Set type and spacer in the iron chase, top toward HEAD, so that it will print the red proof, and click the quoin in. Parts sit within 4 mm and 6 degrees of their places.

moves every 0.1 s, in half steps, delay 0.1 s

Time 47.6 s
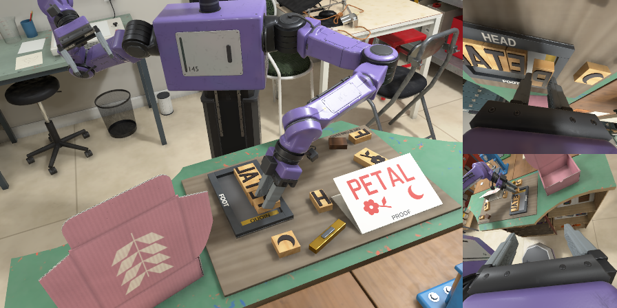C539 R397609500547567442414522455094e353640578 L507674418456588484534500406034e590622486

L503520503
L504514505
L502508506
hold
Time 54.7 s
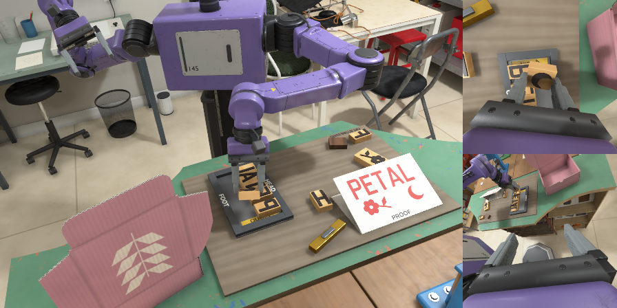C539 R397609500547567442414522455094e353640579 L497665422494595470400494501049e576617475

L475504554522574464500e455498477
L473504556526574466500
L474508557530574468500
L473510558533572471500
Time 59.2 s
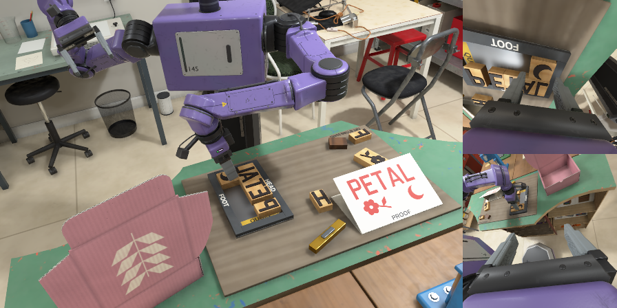C539 R397609500547567442414522455094e353640579 L486673450524597507463502593062e554618466

L582468506474436506500e596472533
L592478505471426508500
L592484505472422510500
L588490503474422513500
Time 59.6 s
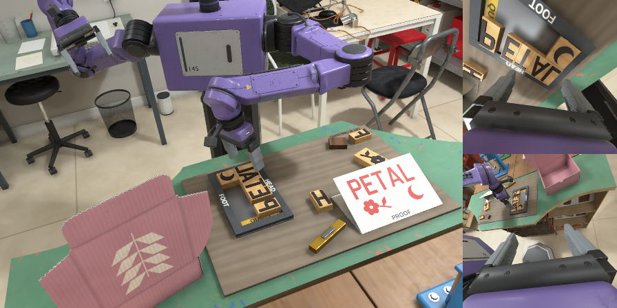C539 R397609500547566442414522455094e353640579 L500667451518598500430513571094e569613471

L585492506476422515500
L580494507477420516500e588502570
L579496505478420518500
L576498505482420520500
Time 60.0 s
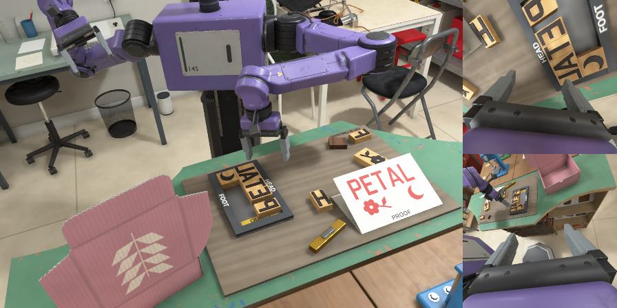C539 R397609500547566442414522455094e353640579 L514666452511599492405513528094e586611482

L576498505484420521500
L576498505485418523500
L575498506488418523500
L573500505490420526500
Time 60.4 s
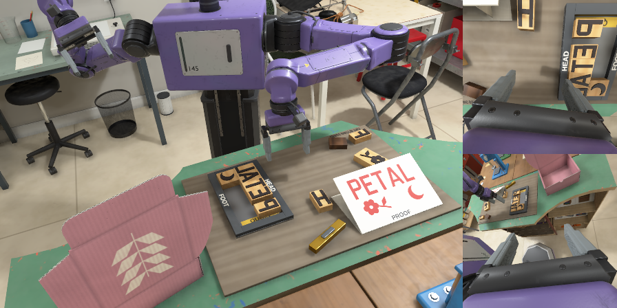C539 R397609500547566442414522455094e353640579 L528666453503599485402500479094e599612497

L573502505494420528500
L573502505496420529500
L575502506498420530500
L575504506500422528500
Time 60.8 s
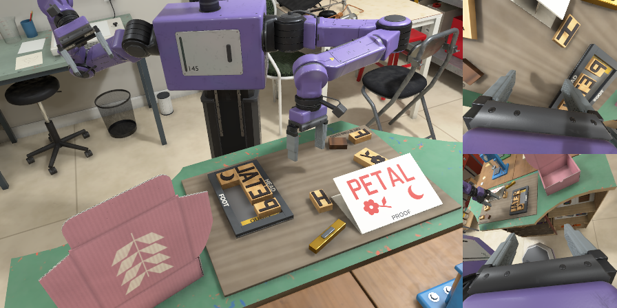C539 R397609500547567442414522455094e353640579 L540666454495598480425483436094e608613515

L575504506504422530500
L578506507507422531500
L578506507510422531500
L580510507512422531500
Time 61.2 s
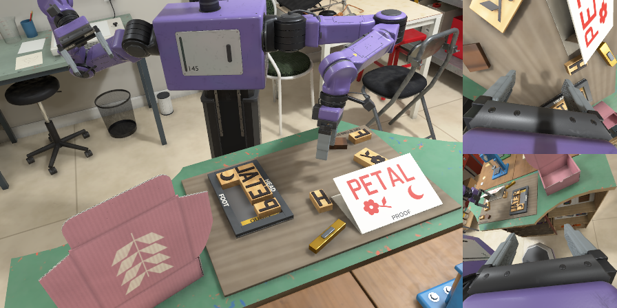C539 R397609500547567442414522455094e353640579 L554667455487597478467475409094e611615532

L582510508512424531500e498498574
L584512509515424531500e495498566
L587514509515426531500
L589518508518428532500
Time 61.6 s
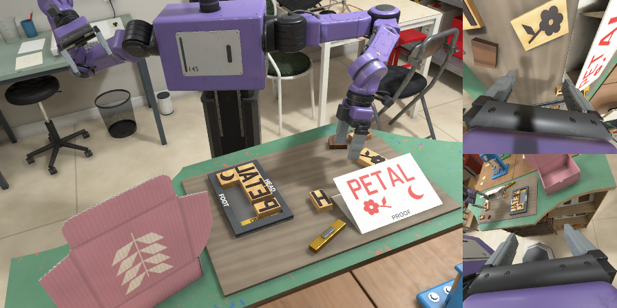C539 R397609500547567442414522455094e353640579 L568668456478595477516481403094e611615546

L587522509518434529500
L576522508516446523500
L559520506514460517500
L534514503508476509500
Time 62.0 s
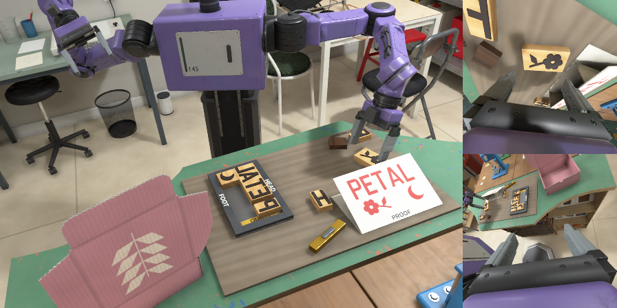C539 R397609500547567442414522455094e353640578 L582672458471593477553496415094e609616553

hold
hold
hold
hold
hold
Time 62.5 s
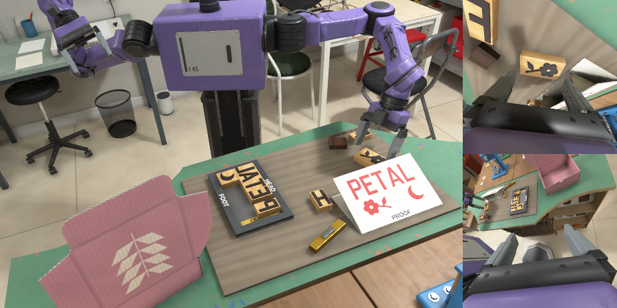C539 R397609500547567442414522455094e353640578 L585673458470593477560500420094e609616554

L500512500
L499524498
L497534500
L500532500
L500524500
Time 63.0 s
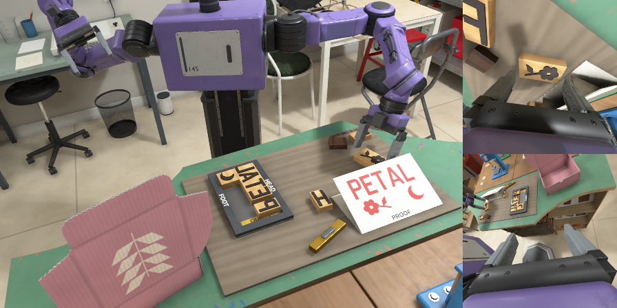C539 R397609500547567442414522455094e353640578 L585676458470593477559500420094e609616553

L500516500
hold
hold
hold
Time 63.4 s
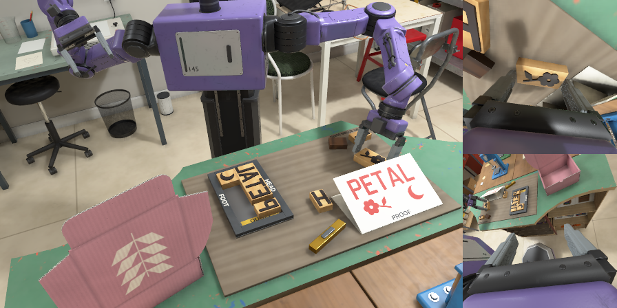C539 R397609500547567442414522455094e353640578 L585680458470593477559500419094e609616553

L500500500500500500485
hold
hold
hold
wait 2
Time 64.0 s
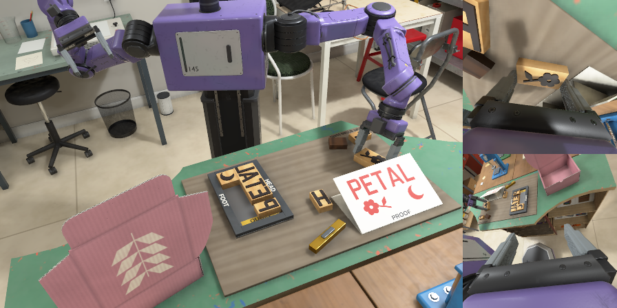C539 R397609500547567442414522455094e353640578 L585680458470593478559500419088e609616553

L500486500
L499472498
L488452494496502495500
L470444486494502489500
L440442471490504482500
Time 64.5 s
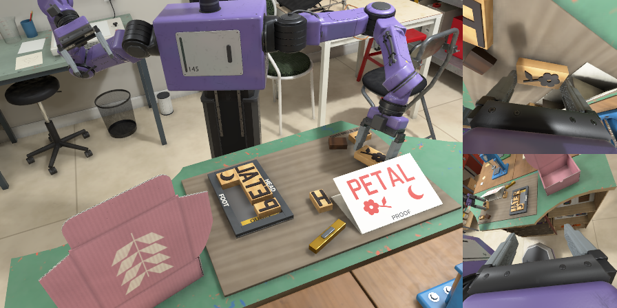C539 R397609500547567442414522455094e353640578 L585676458470593477559499419088e609616553

L413448457488504476500
L393458448486504473500
L384468443484504471500
L381478442484506474500
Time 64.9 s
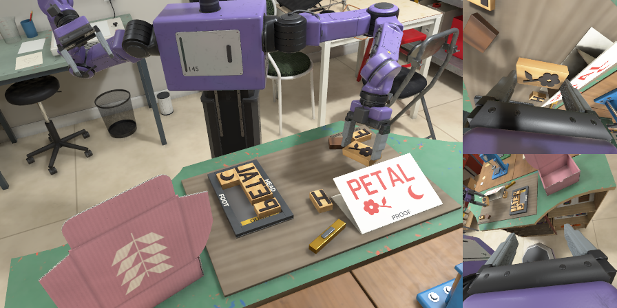C539 R397609501547567442414522455094e353640579 L572667451482594472556486419088e611614546

L381484445487508477500
L379488446492510484500
L376492446497512490500
L373498446502512496500
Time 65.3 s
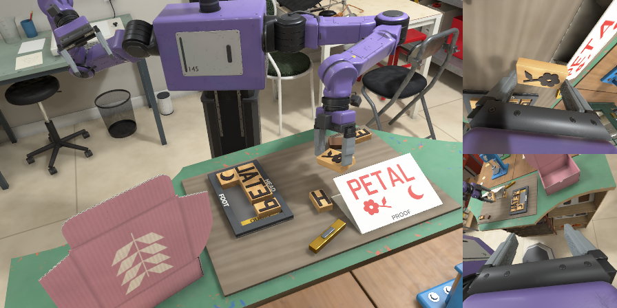C539 R397609500547567442414522455094e353640578 L551664442495594465550472418088e610614524

L373502449505514503500
L372506450510514512500
L370508451514516517500e434506394
Re499500496 L368512452516516523500e429514403
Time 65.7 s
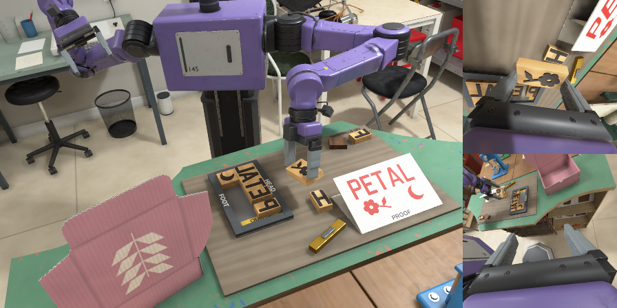C539 R397609500547567442414522455094e353640578 L532664433493594467544473414088e601613500

L370516454519516526500e428518414
L375520455517516527500e428520427
L385524457514514527500e427524436
L404524465512510524500
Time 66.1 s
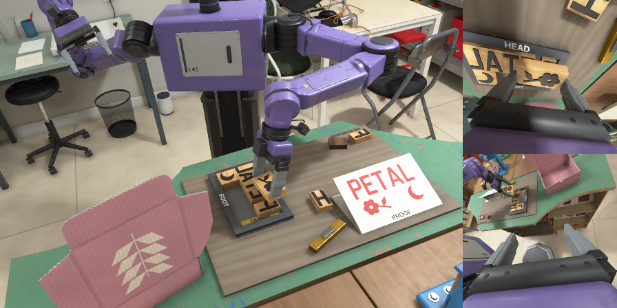C539 R397609500547567442414522455094e352640578 L506667424477595480537490408088e588616484

L429522473510506518500
L461514483
L484506493501502504500
hold
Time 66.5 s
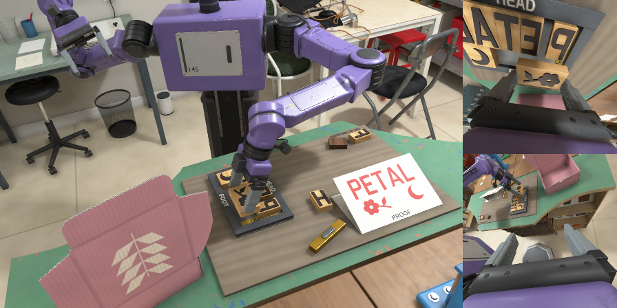C539 R397609500547567442414522455094e353640578 L492670419466593488533500406088e578619476

hold
hold
L502510499
L500520497
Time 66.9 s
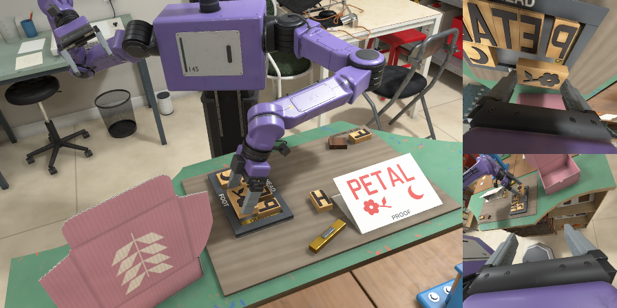C539 R397609500547567442414522455094e353640578 L492671419465593488533500406088e578619476

L502526499
L502522499
L503514500
L504510502
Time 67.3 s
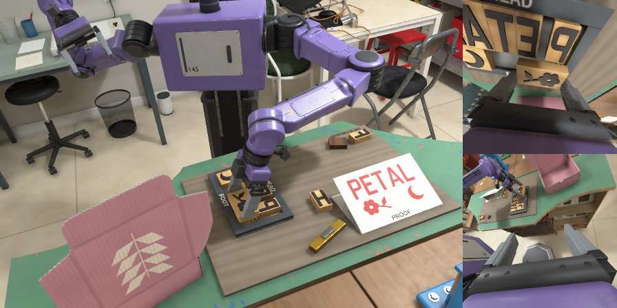C539 R397609500547567442414522455094e353640578 L492674419465593488533500406088e578620476

L504508502
L501510502
L500512500
L500514500
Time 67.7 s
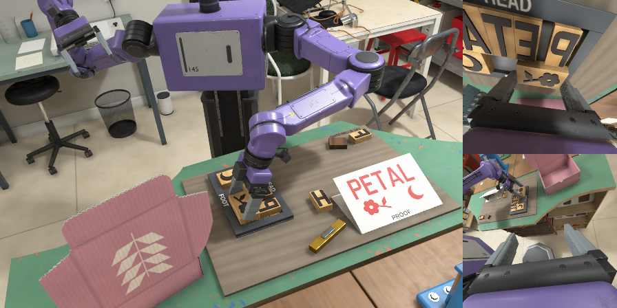C539 R397609500547567442414522455094e353640578 L492676419465593488533500406088e578621477

L502514499
L502510496
L502506496e497510500
L500504497
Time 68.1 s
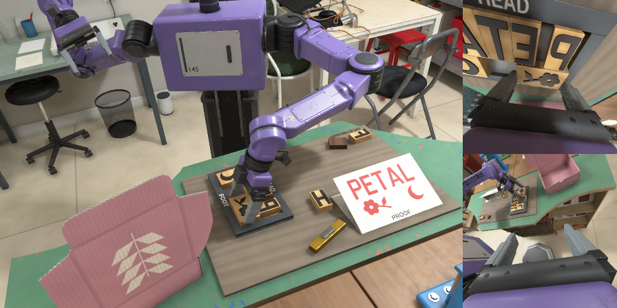C539 R397609500547567442414522455094e353640578 L492678418465593488533500406088e578622477

hold
hold
hold
L500502500500500500510
